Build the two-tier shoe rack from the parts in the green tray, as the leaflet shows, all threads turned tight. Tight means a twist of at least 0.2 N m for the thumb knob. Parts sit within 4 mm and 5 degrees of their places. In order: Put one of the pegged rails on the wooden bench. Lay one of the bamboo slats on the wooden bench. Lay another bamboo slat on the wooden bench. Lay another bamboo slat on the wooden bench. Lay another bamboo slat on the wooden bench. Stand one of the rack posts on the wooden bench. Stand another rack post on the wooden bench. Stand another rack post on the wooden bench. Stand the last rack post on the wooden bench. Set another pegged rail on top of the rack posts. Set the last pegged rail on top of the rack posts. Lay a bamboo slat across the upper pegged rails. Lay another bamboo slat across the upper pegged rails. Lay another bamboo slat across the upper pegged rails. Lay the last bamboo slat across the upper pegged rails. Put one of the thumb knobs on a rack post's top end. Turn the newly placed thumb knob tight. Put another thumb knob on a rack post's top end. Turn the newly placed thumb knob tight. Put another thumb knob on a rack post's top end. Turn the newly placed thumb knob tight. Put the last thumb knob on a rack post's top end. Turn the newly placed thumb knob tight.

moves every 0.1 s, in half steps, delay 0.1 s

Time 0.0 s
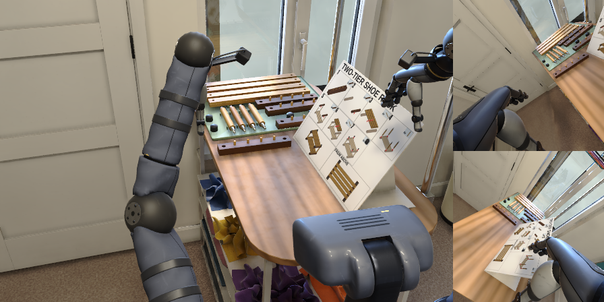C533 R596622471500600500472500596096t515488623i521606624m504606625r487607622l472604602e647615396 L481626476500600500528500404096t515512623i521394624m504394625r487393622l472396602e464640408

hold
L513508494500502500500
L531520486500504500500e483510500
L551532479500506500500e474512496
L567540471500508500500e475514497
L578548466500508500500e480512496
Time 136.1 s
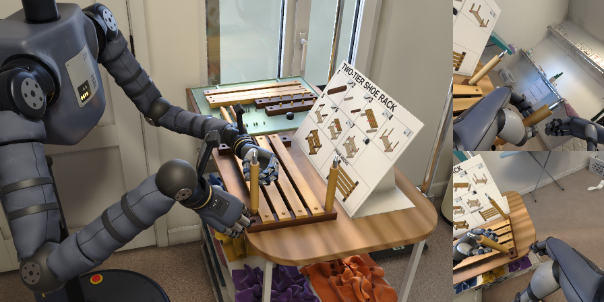C533 R496661441489565575587543475096t515488623i521606624m504606625r487607622l472604602e414664399 L517665469473502404404502527016t514472624i523440625m505440625r490457556l478458551e443674570

L499506497498500499500
hold
hold
L501500503502500505500
L501502503503500508500
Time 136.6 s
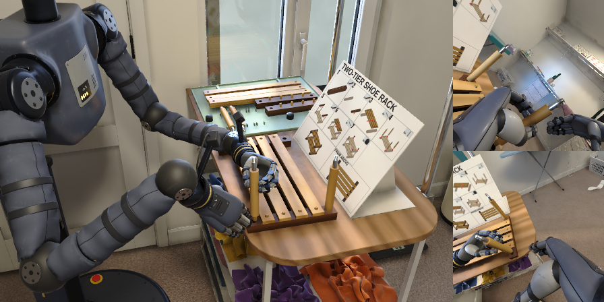C533 R496661441489565575587543475096t515488623i521606624m504606625r487607622l472604602e414664399 L516668468473500404404503527016t514472624i523440625m505440625r490457556l478458551e441675566

L501504503
L499506502499500502500
L500510500
L500514500
L500510500
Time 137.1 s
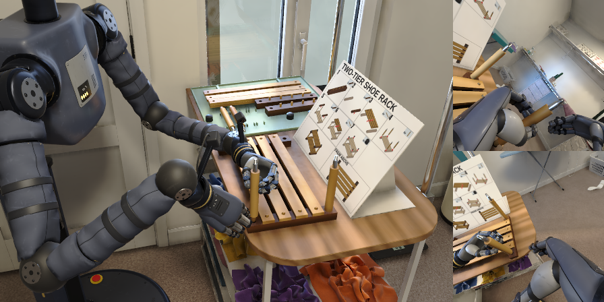C533 R496661441489565575587543475096t515488623i521606624m504606625r487607622l472604602e414664399 L517669468473499404404499527016t514472624i523440625m505440625r490457556l478458551e441675567

hold
hold
L500508500
L500516500
L500516500
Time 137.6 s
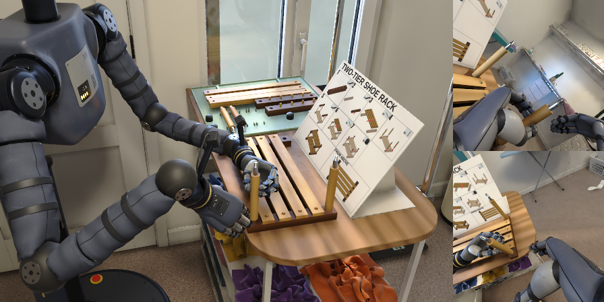C533 R496661441489565575587543475096t515488623i521606624m504606625r487607622l472604602e414664399 L517672468473500404404500527016t514472624i523440625m505440625r490457556l478458551e441675566

L500512500t501485496i499507498m500508497
Lt500495499i500502499m500503499
Lt500501500i500499500m500499500
Lt500502500i500498500m500498500
Lt500503500i500497500m500497500
Lt500504500i500496500m500496500
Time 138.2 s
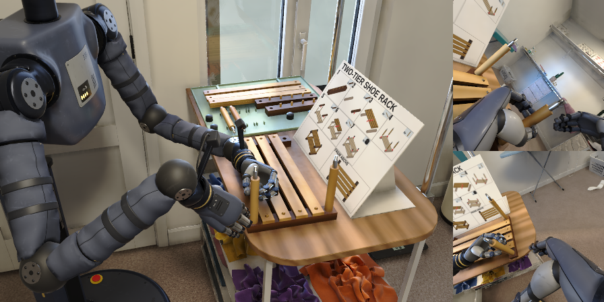C533 R496661441489565575587543475096t515488623i521606624m504606625r487607622l472604602e414664399 L517674468473499404404499527020t514474624i523439625m505438626r490457556l478458551e440676565

Lt501507500i500490500m500490500r500502503l500502504
Lt501503500r500501503l500501503
Lr500502506l501502505
Lm501498499r500500504l501501503
Lr500500504
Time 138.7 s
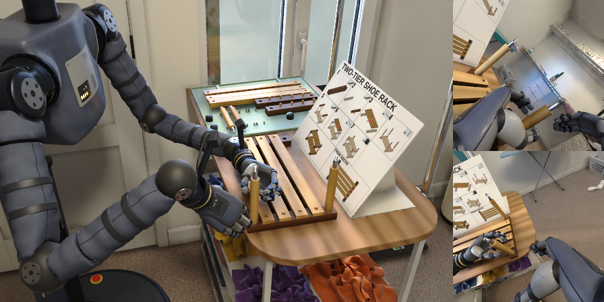C533 R496661441489565575587543475096t515488623i521606624m504606625r487607622l472604602e414664399 L517674468473499404404500527036t514479624i523428625m506428626r490459560l478460554e440676565

Lr500500502l500500502
Lr500500502
Lr500500502l500500502
hold
L500500504t501496500i500504500m500503500r500501501l501500502
L505496526t501495500i500505500m500504500r500501501
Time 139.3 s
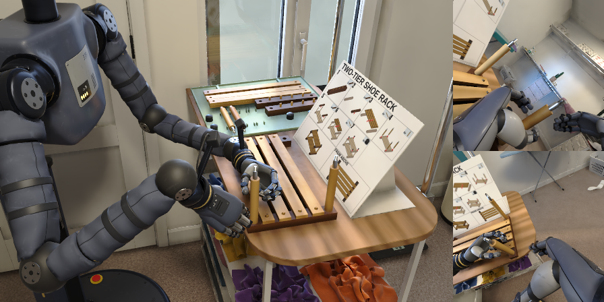C533 R496661441489565575587543475096t515488623i521606624m504606625r487607622l472604602e414664399 L517674468473500404404500527036t514479624i523428625m506428625r490459565l478461558e440676565

L513492550502500501500m500504500
L517486576506498500500t500496499m500501500
L515478592513496499500t500499500m500501500e509478587
L508480600524494499500t500495499i500503499m500502499r500500499l500500499
L500482599532494500500t500502500i501500500m500499500r500500499l500501500
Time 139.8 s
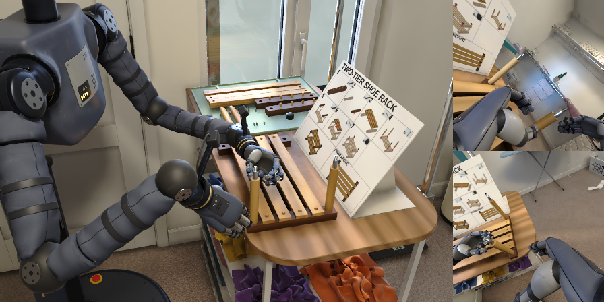C533 R497661441489565575587543475096t515488623i521606624m504606625r487607622l472604602e414664399 L520671483475505403403498525025t515473624i523433625m506432625r490460566l479461560e441674578

L495488595536492501500t500502501m500500501r500500501l500501500
L494490592537492499500r500500501l500500501
L492492591535492499500i500499500l500499500
L490492591537492499500
L489494593537490499500
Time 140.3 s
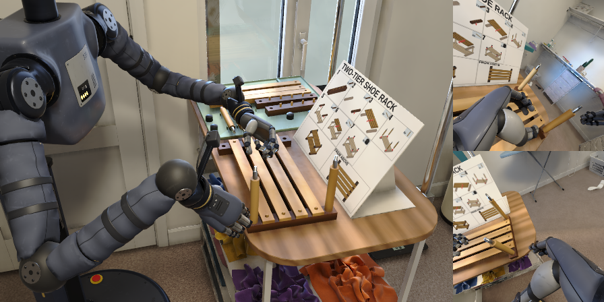C533 R496661441489565575587543475096t515488623i521606624m504606625r487607622l472604602e414664399 L519669509482536408402492516026t515474625i524433625m506432626r490460566l479461560e441659607

L489492594537490499500
L487494598537492499500
L488494601537492499500
L488496601536492501500
L488498601536492501500
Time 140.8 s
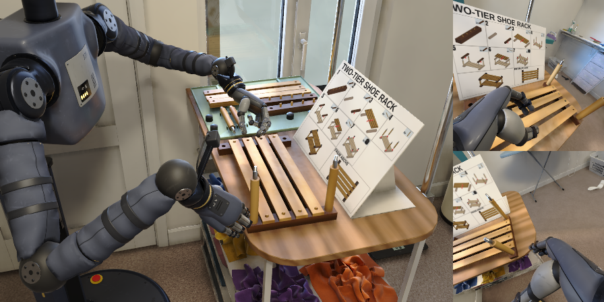C533 R496661441489565575587543475096t515488623i521606624m504606625r487607622l472604602e414664399 L517669536491565425401489503027t515474625i524433625m506432626r490460566l479461560e435642625

L488500603537492499500
L488502603537492499500
L488506601537492499500
L490510597537492499500
L489514594537492499500
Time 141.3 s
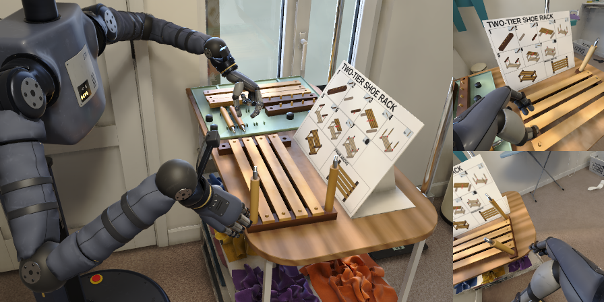C533 R496661441489565575587543475096t515488623i521606624m504606625r487607622l472604602e414664399 L514670565496587450401490491027t515474625i524433625m506432626r490460566l479461560e427623636

L487518592537492499500
L489524588539490500500
L490530584537490499500
L491536576534492501500
L491540565530492501500
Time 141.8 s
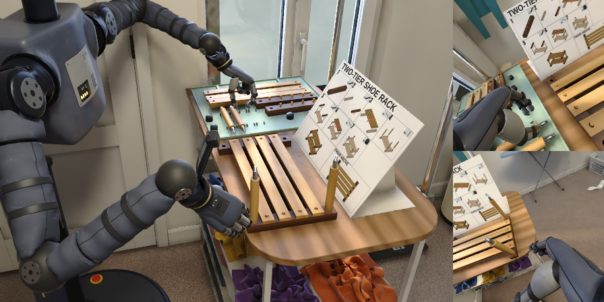C533 R496661441489565575587543475096t515488623i521606624m504606625r487607622l472604602e414664399 L511676590499598482402496481027t515474625i524433625m506432626r490460566l479461560e422609640

L493544545523494501500
L496542526515496500500
L498526510509498499500
hold
L500500500
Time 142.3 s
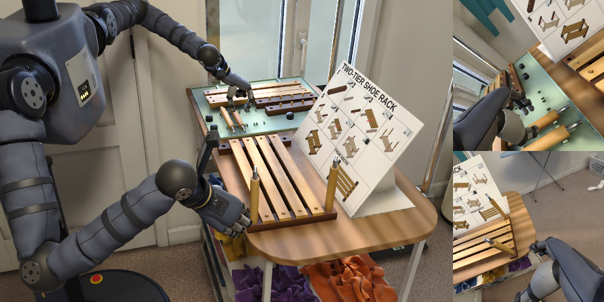C533 R497661442489565575587543475096t515488623i521606624m504606625r487607622l472604602e414664399 L509686602500600500403500475027t515474625i524433625m506432626r490460566l479461560e422612640

hold
L500502500
L499518497498502499500
L498536495
L499540497498500499500
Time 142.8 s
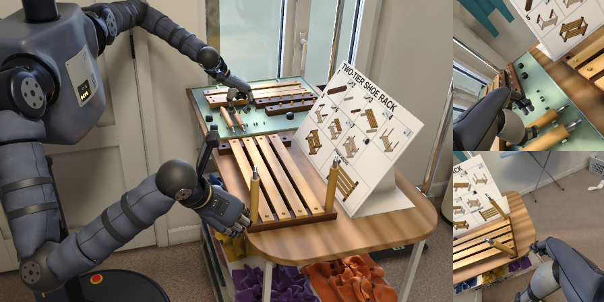C533 R496661441489565575587543475096t515488623i521606624m504606625r487607622l472604602e414664399 L509689602500600500403500476027t515474625i524433625m506432626r490460566l479461560e422613640

L500534500
L500528500
L498522499
L498512499
Lt500501500
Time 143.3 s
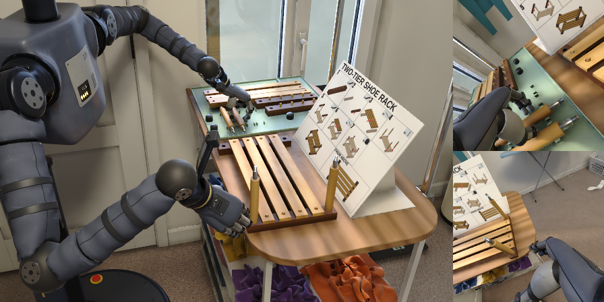C533 R496661441489565575587543475096t515488623i521606624m504606625r487607622l472604602e414664399 L509697601500600499403500476025t515473625i524433625m506432626r490460566l479461560e422620639

hold
Lt499500500i500503500m500505500
Li500504500m500506500
L500502500i500504500m500506500
Li500504500m500506500
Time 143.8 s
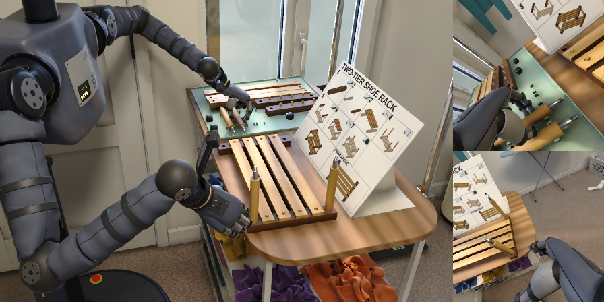C533 R496661441489565575587543475096t515488623i521606624m504606625r487607622l472604602e414664399 L509697601500600499403500476020t515472624i524436625m506437626r490460566l479461560e422620638

Li500504500m500501499
Li500505500m500500499
Lt500498500i499500500m500502499
Lt501490498i499503499m499506499r500500499l500500499
Lt502483495i499506497m499509497r500500497l500500497
Lt502478493i499510496m499511495l501500497
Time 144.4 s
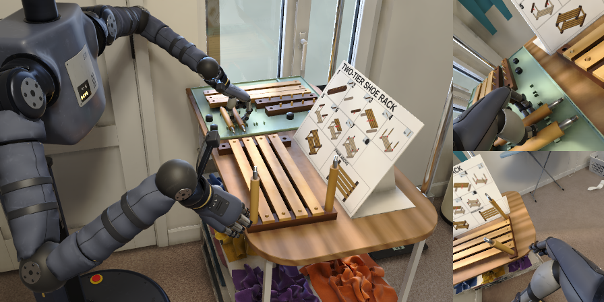C533 R496661441489565575587543475096t515488623i521606624m504606625r487607622l472604602e414664399 L509697601500600499403500476018t515472625i524439625m506439626r490460566l478461559e422620638

L500500500t502480493r500500497
L500494500m500512495r500500497l501499498
L500486500i498509497r500500497l501500498
L500472500r500500497l500500498
L500460500t501480494r500500497l500500498
